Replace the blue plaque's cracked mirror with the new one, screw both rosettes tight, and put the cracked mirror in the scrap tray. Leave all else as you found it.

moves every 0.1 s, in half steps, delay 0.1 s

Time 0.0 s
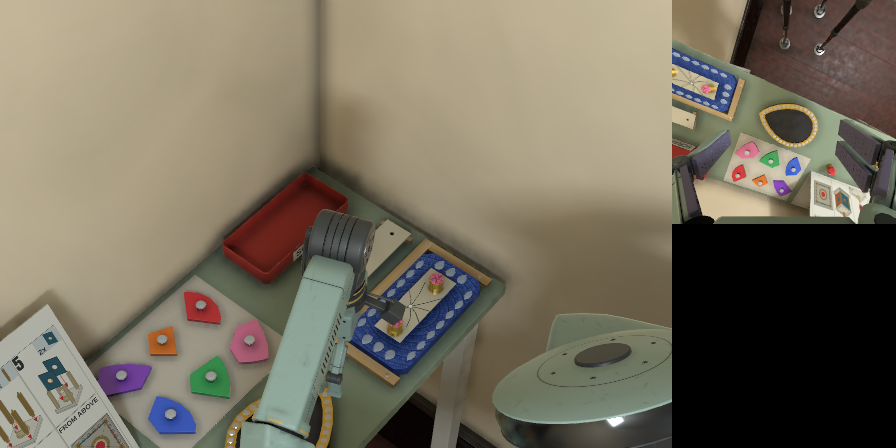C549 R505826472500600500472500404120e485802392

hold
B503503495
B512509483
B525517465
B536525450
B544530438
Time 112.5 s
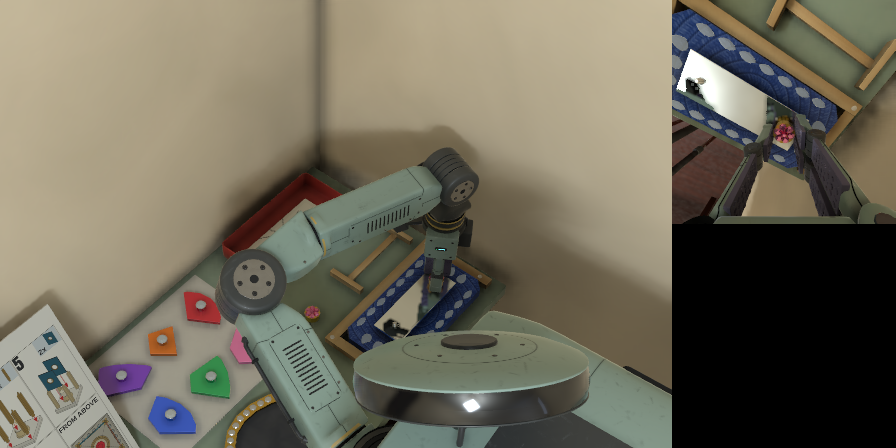C549 R547875544500600500524500597025e473818493

R500500500500618500500
R500500500500618500500
R502500501500618500500
R502500501500618500500e499534512
R500500500500618500500
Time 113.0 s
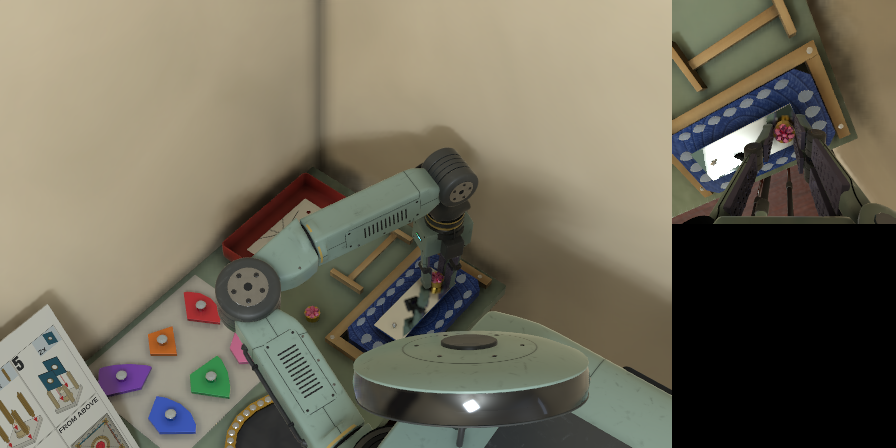C549 R547875544500600500596500529025e472826495

R501500498500618500500e501508503
R501500498500618500500e501494498
R500500500500616500500
R500500500500618500500
R500500500500618500500e501492498
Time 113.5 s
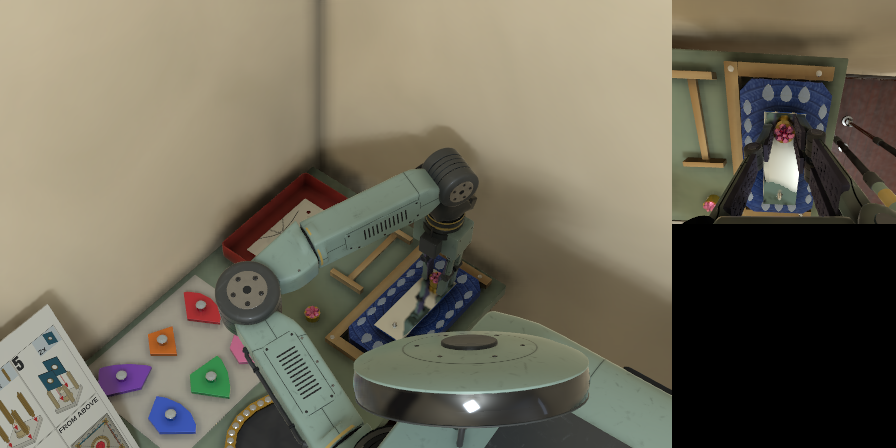C549 R548875544500600500580500440025e472830497

R500500500500618500500
R500500500500616500500e502500501
R500500500500616500500e501492498
R500500500500618500500
R500500500500616500500
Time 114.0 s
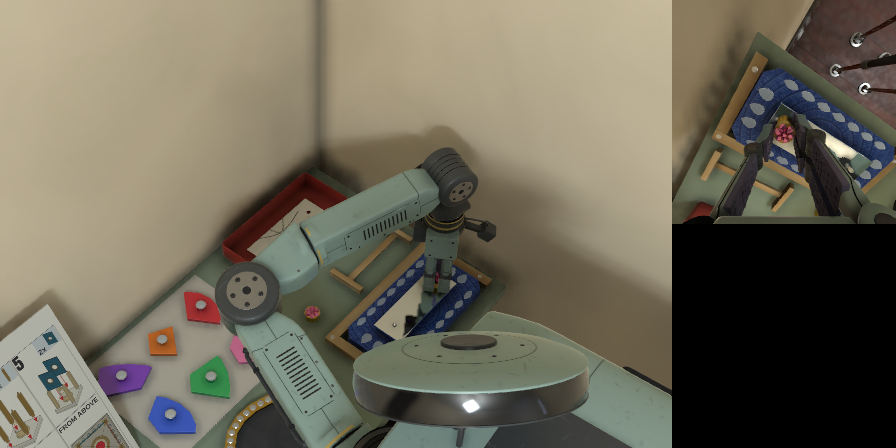C549 R547875545500600500477500403025e472829496

R500500500500618500500e500498500
R500500500500616500500
R500500500500616500500
R500500500500618500500e500500500
R500500500500616500500e501486496
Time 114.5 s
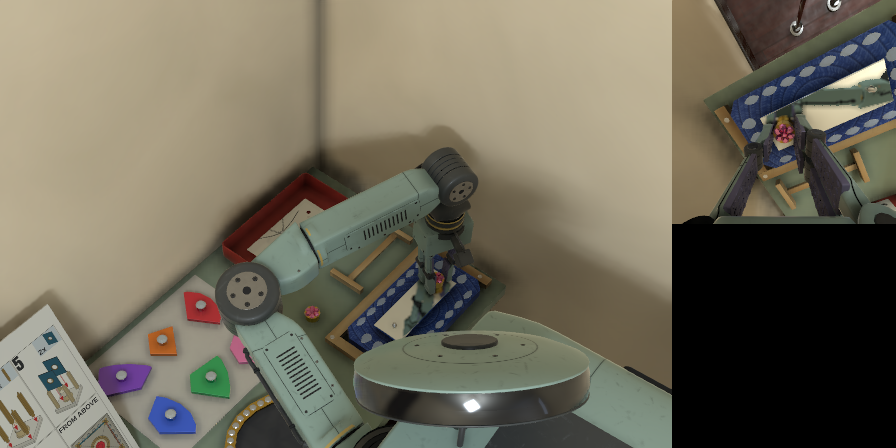C549 R547875544500600500404500470025e472831497

R500500500500616500500
R500500500500608500500
R500500500500572500500
hold
hold
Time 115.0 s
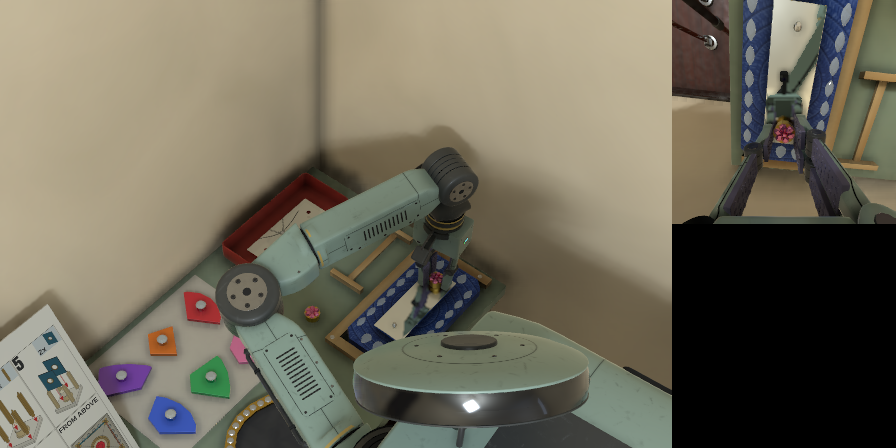C549 R547875544500600500418500557025e472832497

R500500500500500500500
R500500500500500500510
R500500500500496500500
R500500500500486500500
R500500500500452500500
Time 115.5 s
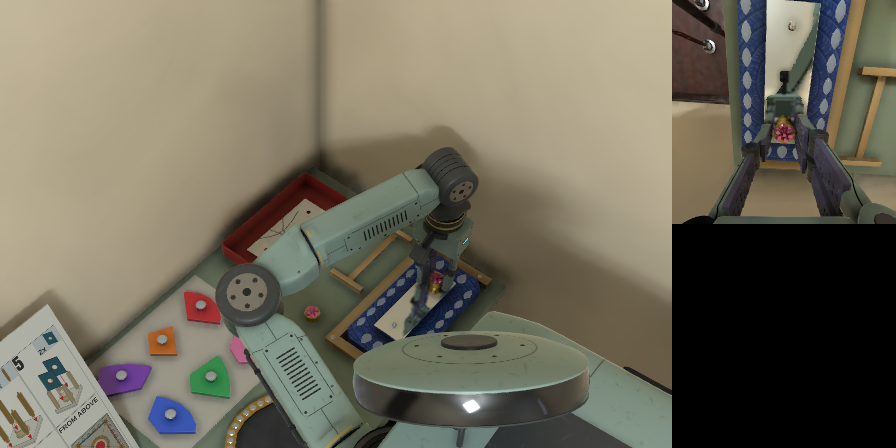C549 R547875544500600500419500558033e472832497

R500500500500414500500
R500500500500394500500
R498500499500392500500
R500500500500390500500
R500500500500388500500
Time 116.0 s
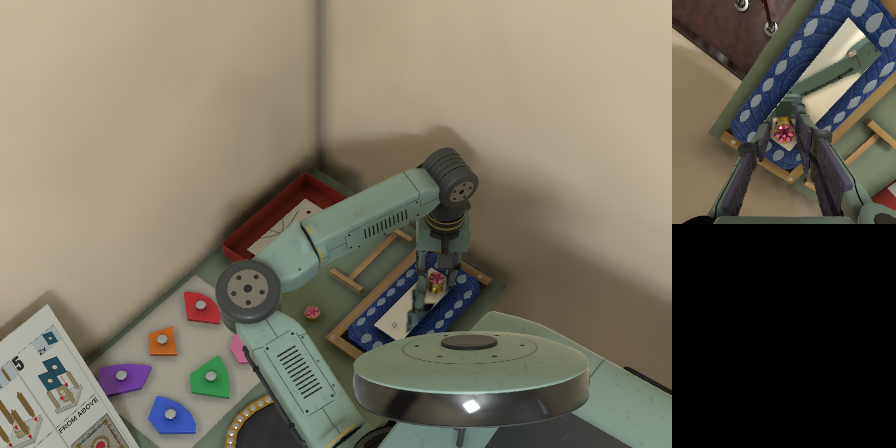C549 R547875544500600500400500493035e472827496

R500500500500392500500
R500498500500390500500
R500498500500390500500
R500500500500392500500e499492497
R500500500500390500500
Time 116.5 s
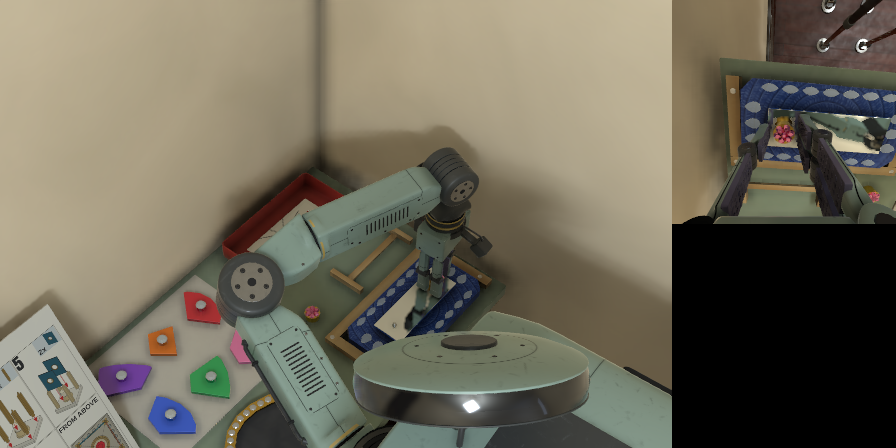C549 R547875544500600500450500413035e473820494

R500502500500392500500e501496498
R500500500500390500500e499506502
R500500500500392500500
R500500500500390500500e499504502
R500500500500392500500e499506502
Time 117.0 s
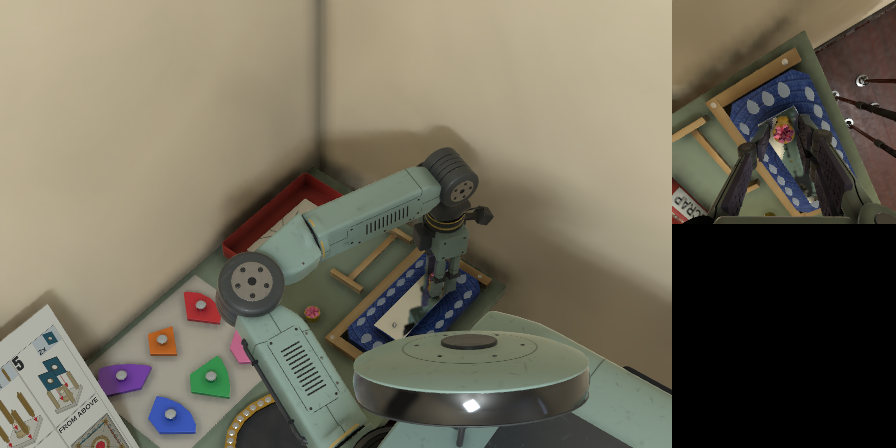C549 R547875544500600500544500410035e473819493

R500500500500392500500
R500500500500392500500e500502500
R500498500500392500500e499506502
R500500500500388500500e500500500
R500500500500390500500e500500500
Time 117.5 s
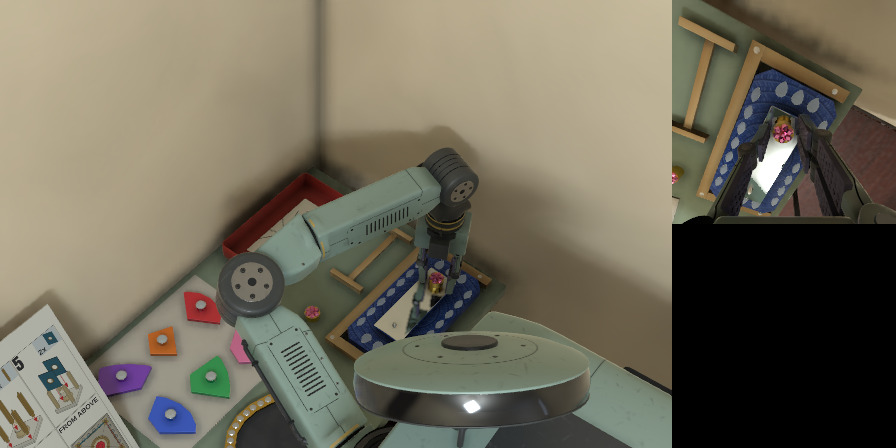C549 R548875544500600500599500486035e473820494

R500500500500390500500
R498500499500392500500e500500500
R498500499499392502500e501504503
R500500500500392500500
R500502500500398500479e501494498
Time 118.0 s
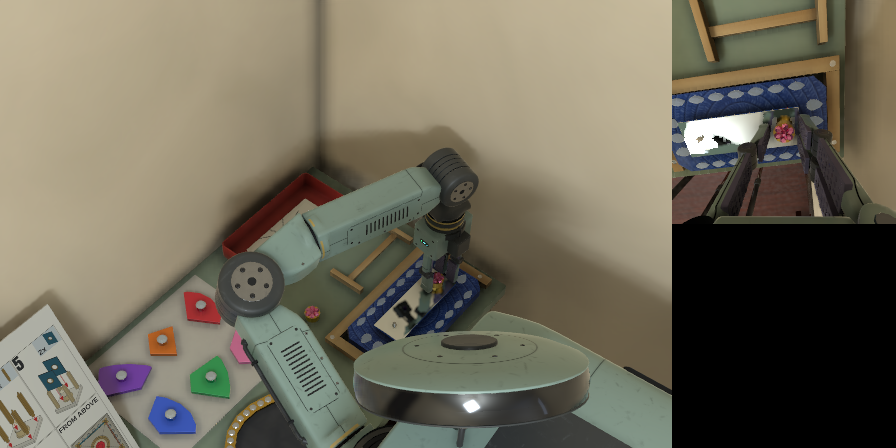C549 R547875544500600500568500574035e473819493

R500500500500440500500
R502500501500488500500
R500500500500544500500
R500498500500586500500e496530509
R500498500500608500500
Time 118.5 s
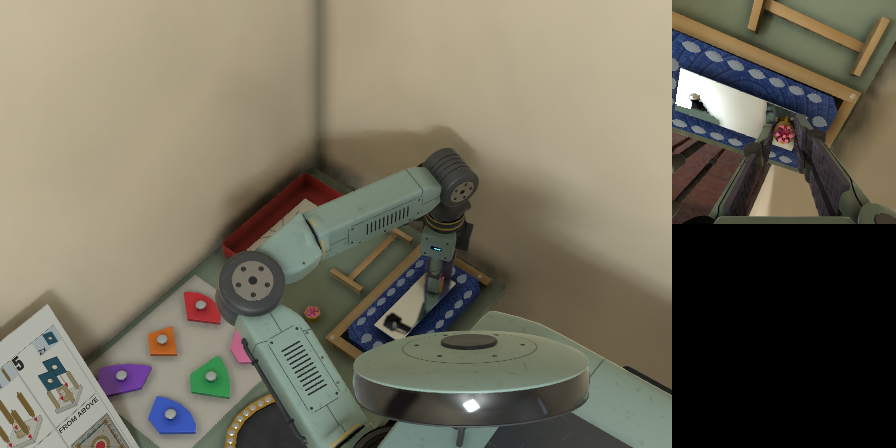C549 R547875544500600500538500593025e473819493

R500498500500610500500
R500498500500612500500
R500498500500610500500
R500500500500610500500
R500500500500606500500
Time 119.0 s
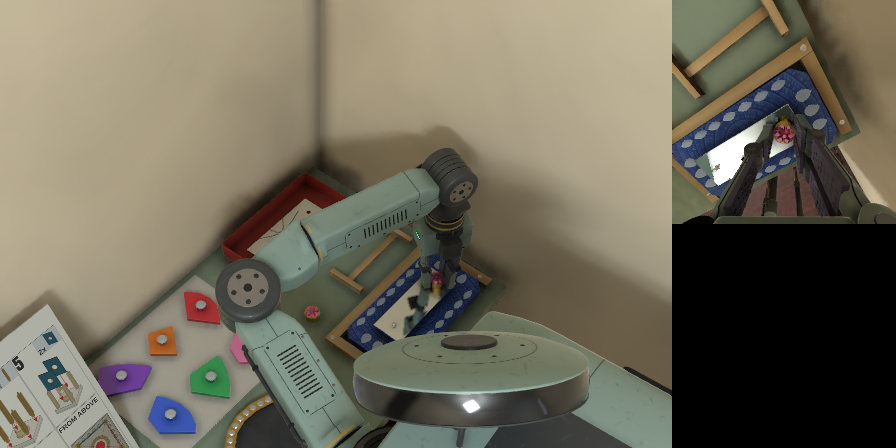C549 R547875544500600500598500522025e472827496

R500498500500580500500
R501498498500554500500e502500501
R501498498500540500500e501484496
R500498500500536500500
R500498500500536500500
